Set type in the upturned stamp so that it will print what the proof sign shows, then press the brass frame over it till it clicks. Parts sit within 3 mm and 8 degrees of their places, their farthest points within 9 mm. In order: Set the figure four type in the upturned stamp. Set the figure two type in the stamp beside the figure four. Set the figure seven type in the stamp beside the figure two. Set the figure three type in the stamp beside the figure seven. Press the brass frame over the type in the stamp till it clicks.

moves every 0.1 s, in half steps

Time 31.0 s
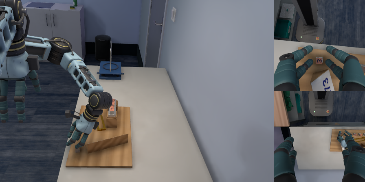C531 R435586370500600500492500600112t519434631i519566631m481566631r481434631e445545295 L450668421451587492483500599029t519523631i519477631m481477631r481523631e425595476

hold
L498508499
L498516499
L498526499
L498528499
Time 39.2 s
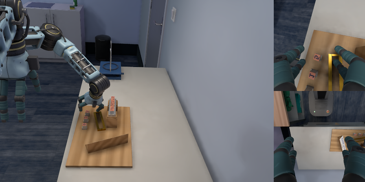C531 R435586370500600500492500600112t519434631i519566631m481566631r481434631e445545295 L454670484470585543594518530067t519542631i519458631m481458631r481542631e412585490

hold
hold
L500508500
L499520502499502497500
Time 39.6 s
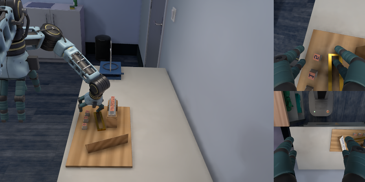C531 R435586370500600500492500600112t519434631i519566631m481566631r481434631e445545295 L455671484470585543594518530067t519542631i519458631m481458631r481542631e412586490

L499528502
L497528501
L493518506
L490508513
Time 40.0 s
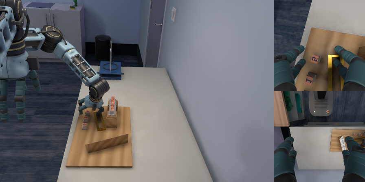C531 R435586370500600500492500600112t519434631i519566631m481566631r481434631e445545295 L454676485471586543594517529067t519542631i519458631m481458631r481542631e412587490

L482502527
L477500540
L470498553
L468498558
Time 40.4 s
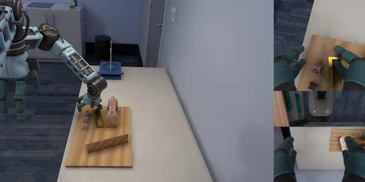C531 R435586370500600500492500600112t519434631i519566631m481566631r481434631e445545295 L451676492471586543594517529067t519542631i519458631m481458631r481542631e408587492

L464498563
L464498563
L464498563
L467498560
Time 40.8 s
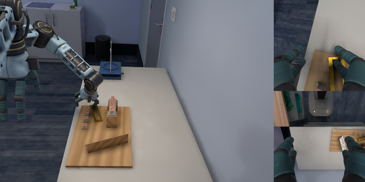C531 R435586370500600500492500600112t519434631i519566631m481566631r481434631e445545295 L445676502471586543594517529067t519542631i519458631m481458631r481542631e401585496

L470498553
L473498545
L479498535
L486496524
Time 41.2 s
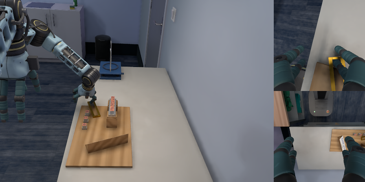C531 R435586370500600500492500600112t519434631i519566631m481566631r481434631e445545295 L441676510471586543594517529067t519542631i519458631m481458631r481542631e396584498

L494480510
L502464496499498497500t500496500i500505500m500505500r500495500
L513462484489494491500
L522472479478490485500t500495500m500505500r500495500
